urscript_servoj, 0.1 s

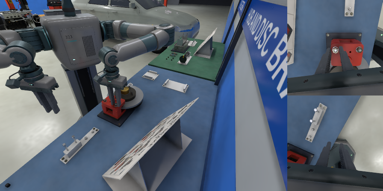R joints 100 60 -93 138 -83 90 125, 419 -271 178, 0 0 -100, -73 -68 0, 28. L joints 95 17 -97 111 -87 84 -145, 503 -1 132, 0 0 -100, -85 -52 0, 26. Torso joints 678. Base. Camera 1006 -225 607, -60 50 -62, 62 78 2
servoj([1.7474, 1.0405, -1.6237, 2.4025, -1.4427, 1.5709, 2.1844]) # right
rq_move(200) # right
servoj([1.6665, 0.3020, -1.6851, 1.9435, -1.5174, 1.4609, -2.5336]) # left
rq_move(203) # left
set_torso([0.678])
set_base([0.000, 0.000, 0.0000])

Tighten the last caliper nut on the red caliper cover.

servoj([1.6693, 0.3023, -1.6899, 1.9436, -1.5175, 1.4549, -1.9837]) # left
set_base([0.000, 0.000, -0.0005])
